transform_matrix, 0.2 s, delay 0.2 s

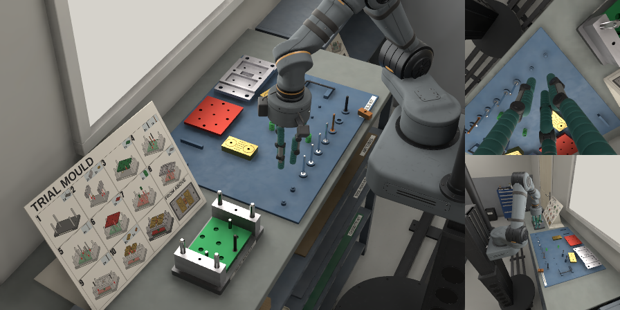R 352 187 133, 1 1 -100, 4 100 1, 25. Base. Camera -127 1411 1331, 34 -66 -67, -89 -45 -1
matrix: -0.999 0.042 0.013 0.352 0.042 0.999 0.010 0.187 -0.012 0.010 -1.000 0.133; gripper: 0.025
base: 0.000 0.000 0.000

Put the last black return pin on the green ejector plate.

matrix: -0.995 0.096 0.005 0.345 0.096 0.995 0.004 0.084 -0.005 0.005 -1.000 0.129
